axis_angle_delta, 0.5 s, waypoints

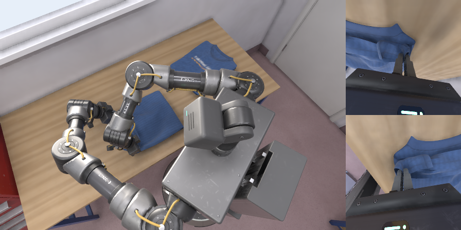R 386 86 42, -6 -14 -99, 90 -43 0, 4. L 587 -2 40, -22 -48 -85, 90 -43 1, 6. Base. Camera 72 193 1021, 24 -33 -91, -83 -55 -2

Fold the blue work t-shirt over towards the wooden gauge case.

right position: 0.0 0.0 0.0; rotation: -0.87 0.49 -0.02 0.3; gripper: 2.5
left position: 0.0 0.0 0.0; rotation: 0.52 0.85 -0.03 0.5; gripper: 3.2
base: 0.0 0.0 0.0
